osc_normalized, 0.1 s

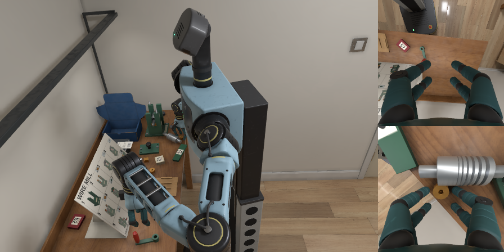R 83 -540 821, 0 0 -100, 64 -77 0, 40, tips 19 -28 131, 19 28 131, -19 28 131, -19 -28 131. L 329 236 1141, -1 0 -100, 16 99 0, 37, tips 19 27 131, 19 -26 131, -19 -26 131, -19 26 131. Base. Camera 233 823 1897, -12 -80 -59, -98 20 -8

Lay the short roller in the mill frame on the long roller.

[0.000, 0.000, 0.000, 0.000, 0.000, 0.000, 0.40, 0.000, 0.035, 0.003, 0.000, -0.032, -0.002, 0.000, -0.031, 0.000, 0.000, 0.039, 0.000, 0.000, 0.000, 0.000, 0.000, 0.000, 0.000, 0.33, 0.000, 0.000, 0.000, 0.000, 0.000, 0.000, 0.000, 0.000, 0.000, 0.000, 0.000, 0.000, 0.000, 0.000, 0.000]
